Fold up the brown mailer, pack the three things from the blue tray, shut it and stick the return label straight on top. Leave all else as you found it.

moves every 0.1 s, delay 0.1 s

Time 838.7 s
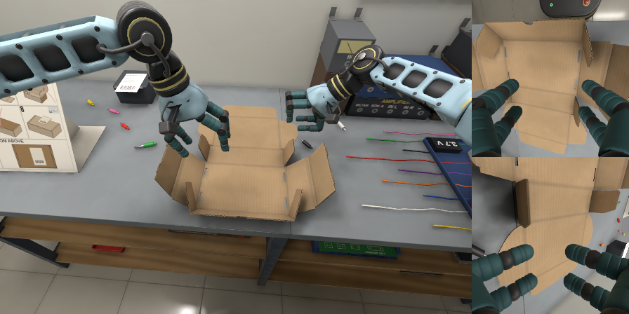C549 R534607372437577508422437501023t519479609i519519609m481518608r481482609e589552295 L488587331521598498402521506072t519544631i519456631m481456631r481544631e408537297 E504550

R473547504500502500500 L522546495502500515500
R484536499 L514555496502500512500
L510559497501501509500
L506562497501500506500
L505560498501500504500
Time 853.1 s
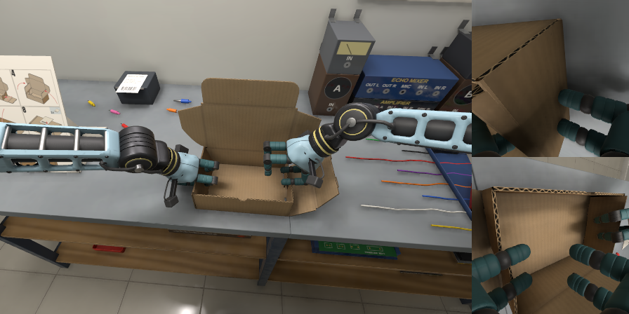C549 R522611332440580505421440505037t519473611i519526611m481526610r481471613e609542280 L481623337546584530412540524017t519515607i519482608m481485607r481515607e393547288 E504550

Rt500501499r500491502 Lt500496498i500512492m500507495
Li500513491m500508494r500491494
R500503500498500502500r500492501 L499500500502501498500t500498499i500507496m500504497r500495497
R499505500496501504500r500493501 L498499499505502496500t500501500i500499500m500499500r500501500
R499506500496502504500 L497498499507503494500e488510488
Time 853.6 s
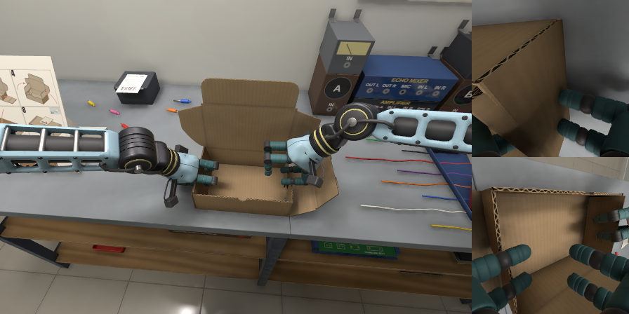C549 R522611332438579504422438507036t519474610i519526611m481526610r481472612e609542280 L480623337548582531412541526017t519515606i519481608m481485608r481515607e392547287 E504550

R499506499r500493501 L496497498508503493500
L496498499506503495500t500500501i500504498m500503499r500498500
L498500499504502497500t500497500i500509496m500507497r500494498
Rt500498501 Lt500495499i500512494m500510495r500491496
L499501499t500496498
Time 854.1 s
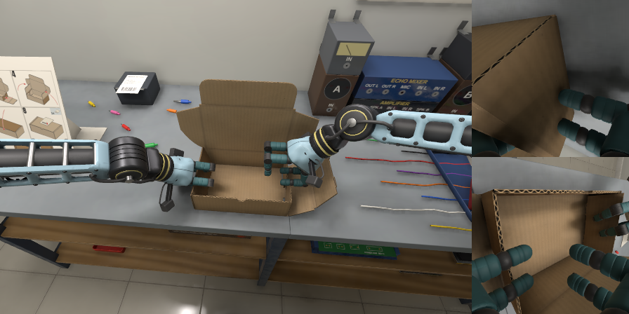C549 R522612332437578503423437509035t519475610i519526611m481526610r481474611e609543280 L480623337554576536416544532018t519514607i519480609m481486608r481515607e389551283 E504550

L500502499e497507498
Rt500497502
L500504499
L500507499e499508498
Rt500497502 L500510499
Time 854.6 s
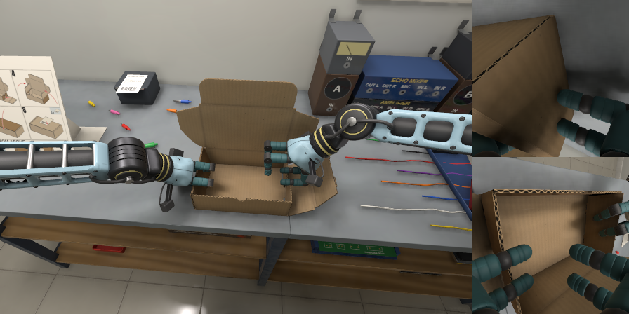C549 R522612332437578503422437509035t519475610i519526611m481526610r481473611e609543281 L480623337553576537416544532016t519514606i519481609m481486608r481514607e388553283 E504550

Rt500496502 L500513499
L500515499
Rt499496502 L500517499
Rr500493501 L501517499
Rt499496502
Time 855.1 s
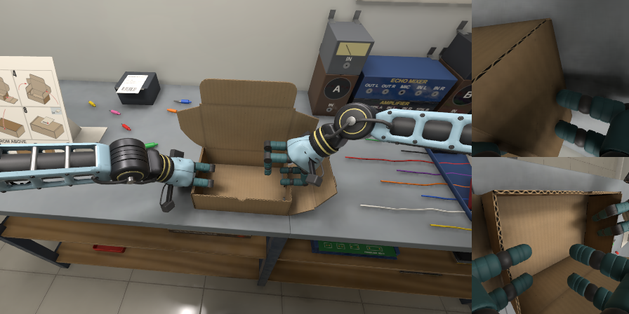C549 R522612332437578503422437509036t518474611i519526611m481526610r481473611e609543282 L479625338553577536415543531012t519513606i519485606m481488607r481512604e388554284 E504550

Rt500496502
Rr500493501 Lt500499500i500503499m500504497r500497501
Rt501496502 L501514500
hold
L501513500
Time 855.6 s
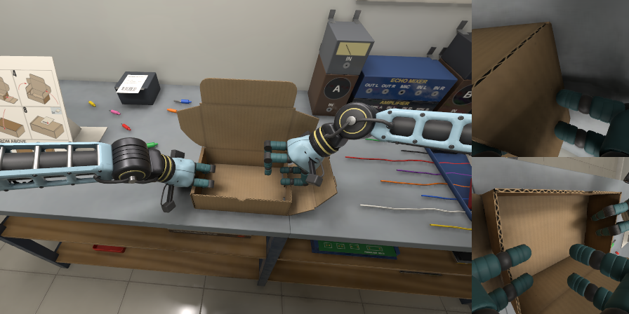C549 R522612332438578503422438509036t518474611i519526611m481526610r481473611e609543282 L479625337552578535415543530011t519513606i519486606m481488607r481512603e389554284 E504550

Rr500494501 L501514500i500502499m500503498r500498502
Lt500500501i500502500
L501515500t500501501i500501500m500502499r500499503
Rr500494500 Lt500502501i500500501m500499500r500501504
Rt500495502r500495500 Lm500499500
Lt500501501m500500499
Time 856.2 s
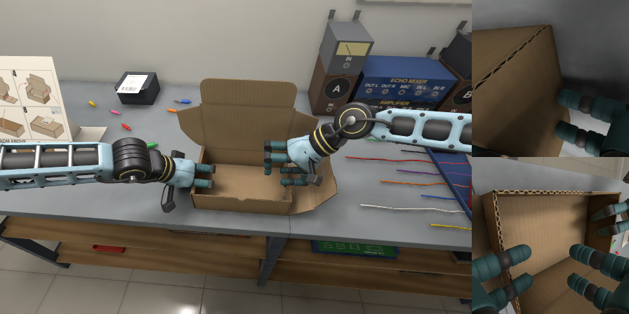C549 R522612332438578503422438509036t519474611i519526611m481526610r481473611e609543282 L480626337552578534415544529015t519514607i519483607m481487607r481514605e389554285 E504550

L500513501m500501500
hold
Rr500495500
R500498500
R500478501501500502500 L500510501
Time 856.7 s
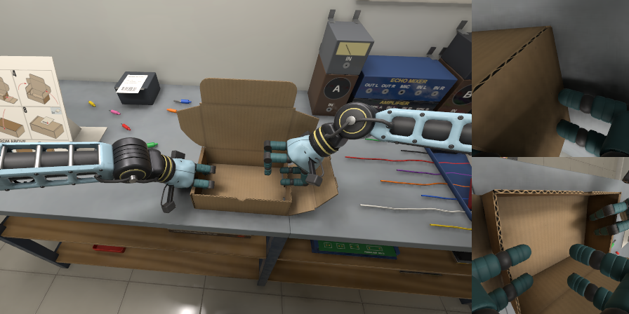C549 R522611332438578502422438509037t519473611i519526611m481526610r481473611e609543281 L480626337552578533415544529016t519515607i519482607m481488607r481514605e389554285 E504550

R503457501503500502500 L500508501
R512449500t500500499r500498499
R523455498502499501500t500502498r500500499
R538469497501499502500
R551482496501499503500
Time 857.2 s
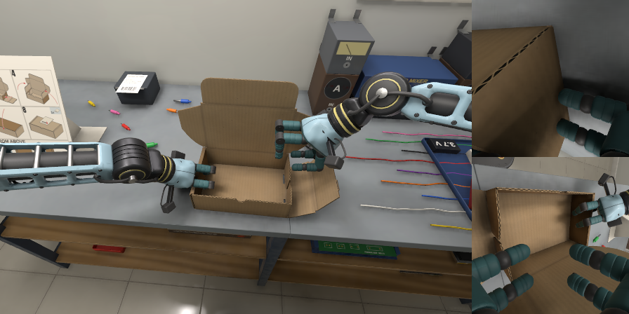C549 R529593331436577505424436507037t519473611i519526611m481526610r481474610e615539272 L480626336553578533416544530016t519515607i519483607m481488607r481514607e389554284 E504550

R560491495
R563499495500500503500
R561509495500500503500
R555521495500500504500
R543534496500499503500
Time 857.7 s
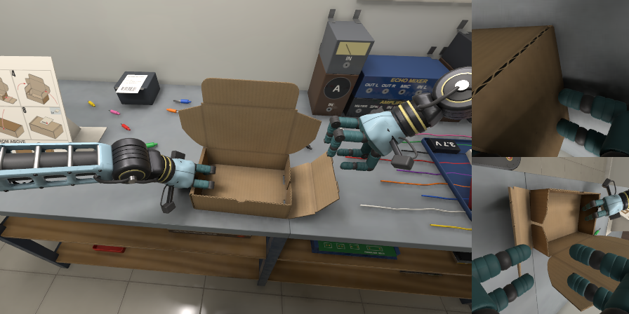C549 R556594329431573506428431506036t519474611i519526611m481526610r481474610e624546257 L480626336553578533416544530016t519515607i519483607m481488608r481514607e388554284 E504550

R530546498500499503500
R513555499499500502500e498510506
R498554500
R484537501500500501500
R472517502501500502500
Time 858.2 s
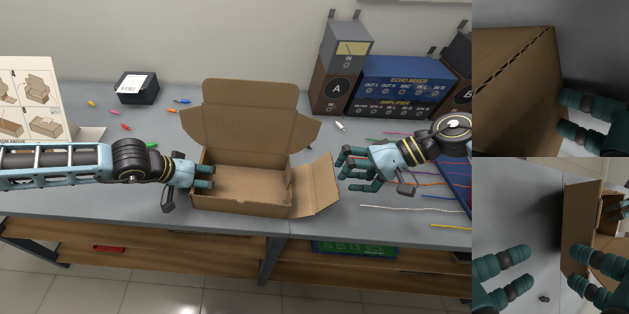C549 R561615329428570505431428506036t519474611i519526611m481526610r481474610e624551258 L480626336553578533416544531016t519515607i519483607m481488608r481514607e388554284 E504550

R461501503
R453494504
R447491504
R446492504500501499500 Lr500499500
R449493504500501495500
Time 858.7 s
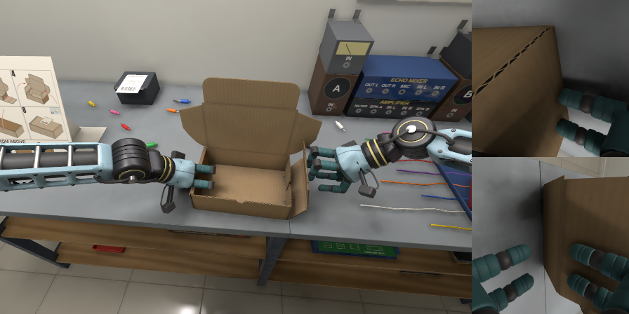C549 R541613331428569505431428506036t519474611i519526611m481526610r481474610e619549267 L480626336553578533416545531016t519515607i519483607m481488608r481514607e388554284 E504550

R455497503499500488500
R467505502498499475500m500501501e462459540
R480513501497500464500t500507499i500493499m500493500r500507499e448448543
R494519501497500459500t500510499i500490499m500489500r500511499e441450539
R501520501498501463500t500505499m500501500r500500501
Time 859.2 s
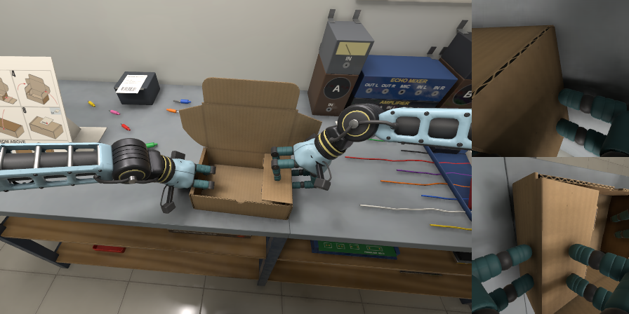C549 R529616331459591503409459507028t519478610i519523610m481522610r481477609e602533284 L480626337553578533416544531016t519515607i519483607m481487608r481514607e388554284 E504550

R503522501498500474500t500497500i500501499m500500498r500500499 L498509502
R504521501501500486500t500497499i500501498m500500497r500501498
R505518501508500496500i500503499e500502501
R505512500516500504500t500504498i500496498m500493498r500507498e517505491
R503508500523497511500e534513482
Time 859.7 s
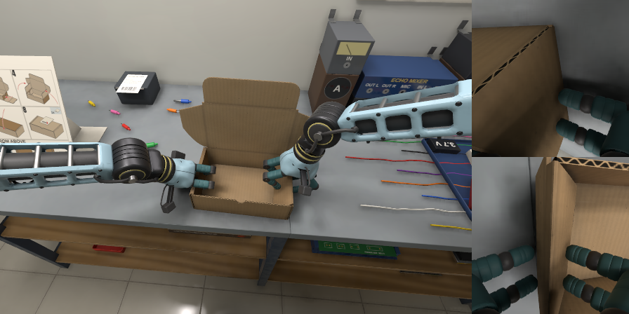C549 R531624332479597510403478506028t519478609i519522608m481520608r481480608e594529288 L480626336553578533416544531016t519515607i519483607m481487608r481514607e389554284 E504550

R501504499526495515500m500494499r500505499e543524476
R501503499518496512500t500502499i500496499e533522481
R501500500492502496500e487493507 L500500500500500500500
R500499501486503491500
hold
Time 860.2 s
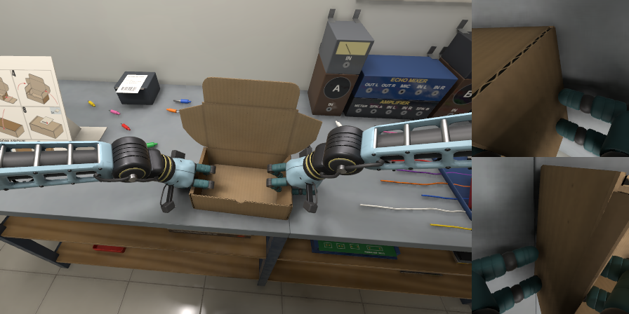C549 R531625332471593522405470501023t519481607i519521608m481516608r481483607e602534284 L480625336552579532415544529015t519515608i519484607m481487608r481514607e388554284 E504550

Rm500498499
hold
R502500499502500501500i500496498m500498499r500503499 L501502499
R502499499507498504500t500502499i500494496m500495497r500506497e513507493 L500506500504500499500
R502498499513497508500i500493496e524513486 L500509500506500498500
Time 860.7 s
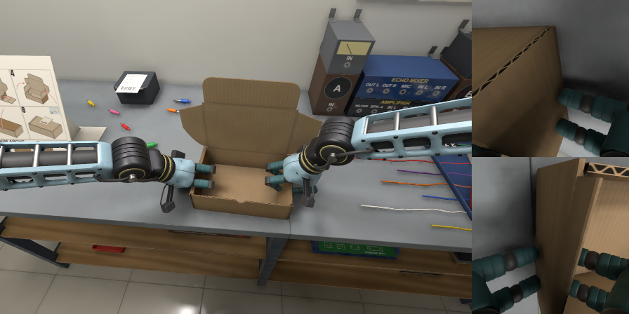C549 R531624332473594521404472502021t519482607i519519608m481516607r481483607e600531285 L480625336553578533416544530015t519515608i519484607m481487608r481514607e389554283 E504550

R502497498516496511500t500502499e531520481 L500509500506500498500
R501497498518496512500e534526477
R501496498518495512500i500494497m500497498r500505497e534534474
R501496498518496511500t500499500i500496498m500499499r500503498e533540471
R501497499513497507500t500501498i500492495m500495496r500508495e523532478
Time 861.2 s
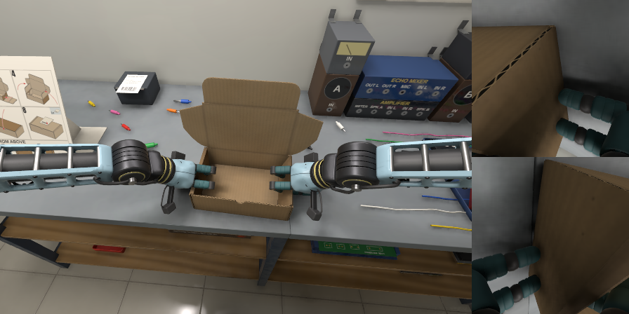C549 R531623332457580541410458488021t519483607i519520609m481514607r481482608e613543276 L480626336554577534416545531015t519515608i519483607m481487608r481514607e389554283 E504550

R501499499
R501500500e505512494
Re503509496
R501500500m500496497
R501502500e501508498
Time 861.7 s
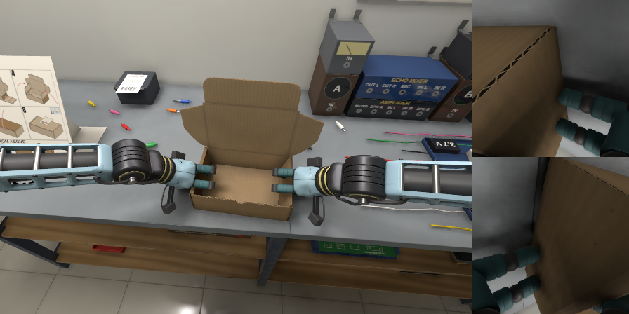C549 R531623332454577545412456485021t519483607i519520609m481514607r481482608e616549272 L480626336554577534416545531015t519515608i519483607m481487608r481514607e389554284 E504550

R500504500e502509498
R501507500e502511498
R500508499e501510499
R500511499e501511498
R500514499r500507497e500514499
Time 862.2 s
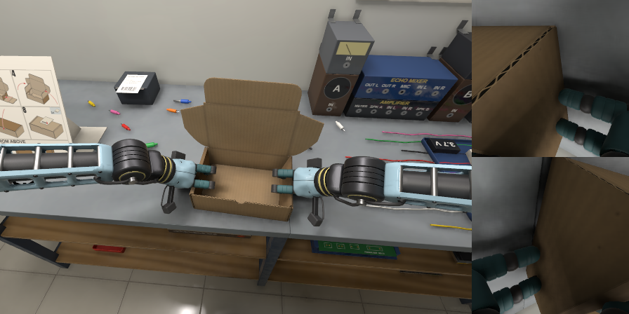C549 R531624332454576545412456485020t519483607i519519607m481514606r481483606e617552272 L480625337554577534416545531015t519515608i519483607m481487608r481514607e389554284 E504550

R500516499e501512499
Ri500493497e499512500
Rt500501499i500494498r500505499
Rt500499500i500498500m500501500r500502501
Rt500498501i500501501m500503502r500500502
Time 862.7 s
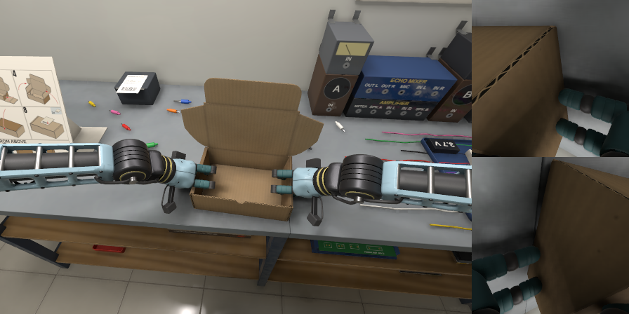C549 R531625332455578543411456487018t519483607i519517606m481513606r481483605e617554273 L480626337554577534416545531015t519515608i519483607m481487608r481514607e389554285 E504550

hold
R501513502
Ri500498500
hold
R500501501500500500500 L500501501500500500500
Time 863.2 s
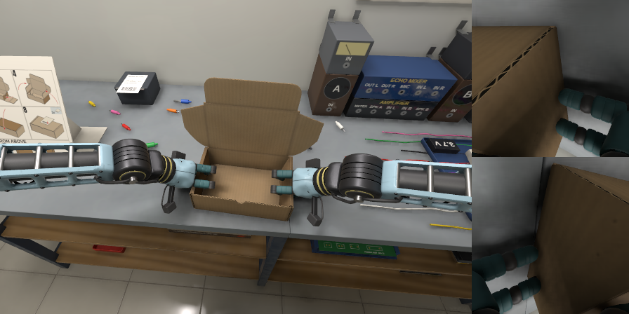C549 R531625332455579542411456487023t519481608i519521608m481516607r481482605e617553273 L480626337554577534416545531015t519515608i519483607m481487608r481514607e389554285 E504550

R500500501m500500499
hold
hold
hold
R500507502506498501500r500502500 L499506502504500499500
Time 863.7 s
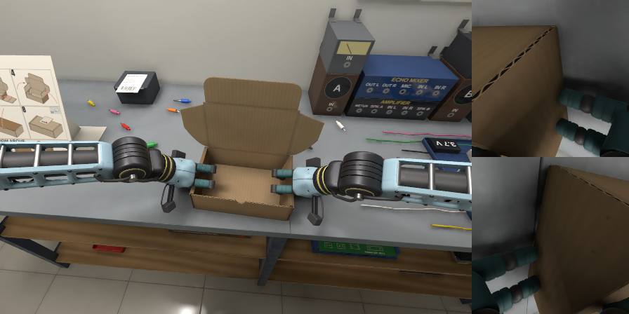C549 R531625331455579541411456488022t519481608i519519608m481516607r481482607e617553272 L480625336553578533416545530015t519515608i519484607m481487608r481514607e389554284 E504550

R499512503508498501500 L498509502506499499500
R500513503507498501500 L498510501505499499500
hold
hold
hold
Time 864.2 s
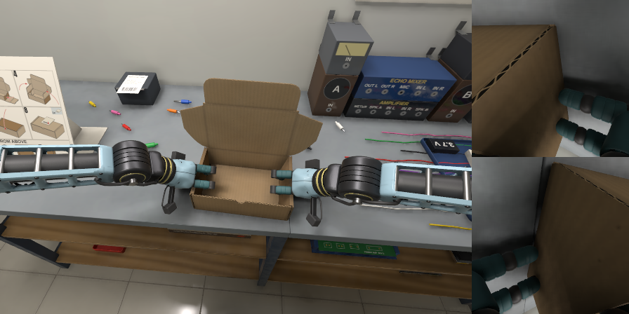C549 R531626333454577544411456486023t519481608i519520608m481516607r481482606e617555273 L480626337553577535416544530016t519515608i519483607m481487608r481514607e389555285 E504550

hold
R501506502
R501500502e505509492
R501495503e507508490
R501491502e505507491
R500492502e505506492
